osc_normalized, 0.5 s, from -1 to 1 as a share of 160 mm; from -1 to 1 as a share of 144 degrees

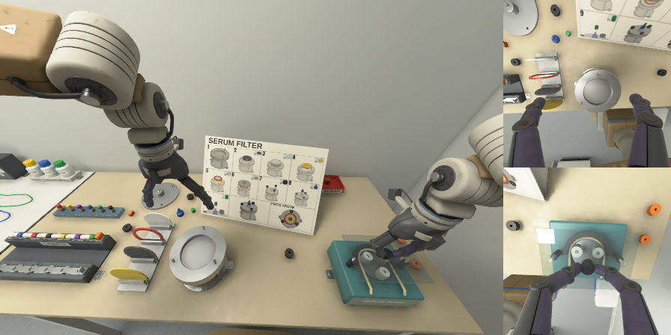R 306 -312 145, 0 0 -100, 2 -100 0, 15, tips 0 -15 145, 0 16 146. L 362 190 230, 0 0 -100, 0 -100 0, 126, tips 0 75 146, 0 -74 147. Base. Camera 109 3 554, 78 4 -63, 4 -100 0

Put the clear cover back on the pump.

[-0.004, 0.010, -0.040, 0.000, 0.000, 0.000, 1.00, 0.000, 0.000, 0.000, 0.000, 0.000, 0.000, 0.000, 0.000, 0.000, 0.000, 0.000, 0.000, -1.00, 0.000, 0.000, 0.000, 0.000, 0.000, 0.000, 0.000, 0.000, 0.000]
